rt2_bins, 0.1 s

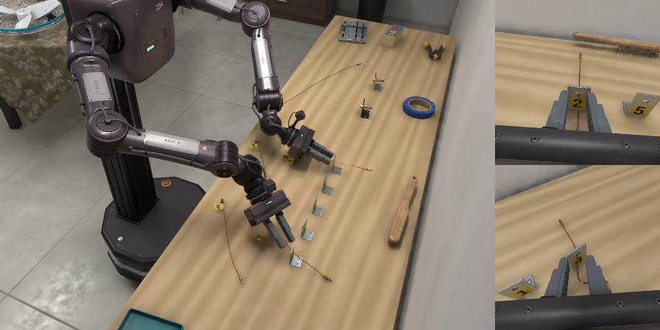R 714 -358 54, 70 -38 -60, -47 -88 0, 22. L 720 9 45, 93 4 -35, 5 -100 0, 23. Base. Camera 906 -1025 951, -30 67 -68, 91 41 0

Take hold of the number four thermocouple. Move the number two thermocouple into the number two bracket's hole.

0 128 129 129 128 128 128 211 128 128 128 128 128 128 209 128 128 128
